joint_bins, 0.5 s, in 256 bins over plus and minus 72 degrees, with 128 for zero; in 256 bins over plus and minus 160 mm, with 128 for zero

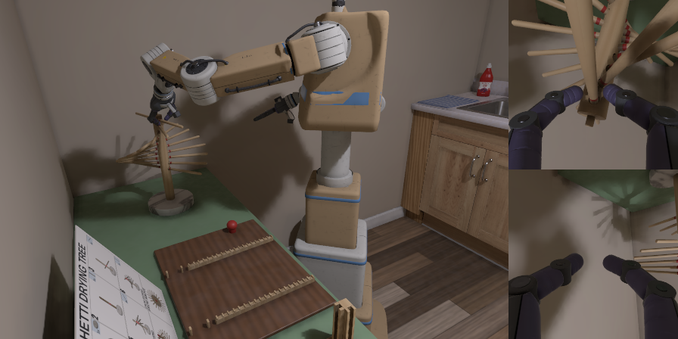R joints -34 12 -5 140 0 -42 -75, 359 -257 284, 89 11 -44, -7 99 11, 19, tips 0 -18 146, 0 17 147. L joints 75 19 -57 61 -64 -16 1, 606 96 363, 46 -49 -73, 48 84 -26, 19, tips 0 18 146, 0 -18 146. Torso joints 684. Base. Camera -72 1108 654, 29 -87 -39, -95 -30 -5

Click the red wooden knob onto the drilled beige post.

128 128 128 128 128 128 128 39 128 128 128 128 128 128 136 132 132 132 116 130 134 40 128 128 128 128 128 128 128 128 128 128
